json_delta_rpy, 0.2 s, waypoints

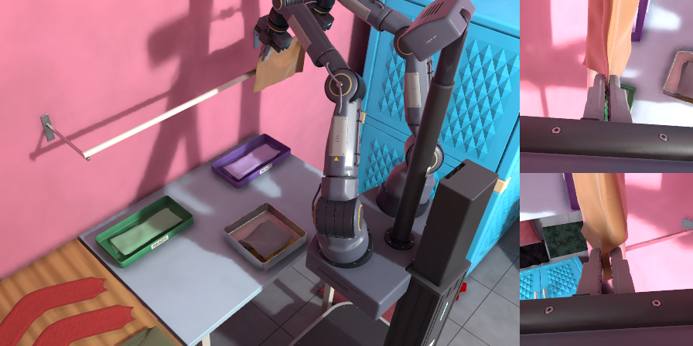R 578 -210 572, 39 1 -92, 92 3 39, 10. L 573 -13 572, 39 1 -92, -92 -3 -39, 3. Base. Camera -489 1031 1351, 55 -53 -65, -69 -73 2

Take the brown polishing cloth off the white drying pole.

{"right": {"position": {"x": -33.5, "y": 2.1, "z": 14.4}, "rotation": {"roll": -0.1, "pitch": 1.2, "yaw": -1.0}, "grip": 0.05}, "left": {"position": {"x": -31.9, "y": 3.0, "z": 13.5}, "rotation": {"roll": 0.2, "pitch": 0.7, "yaw": -0.5}, "grip": 0.05}, "base": {"forward": 0.0, "left": -0.2, "turn_left": 0.0}}
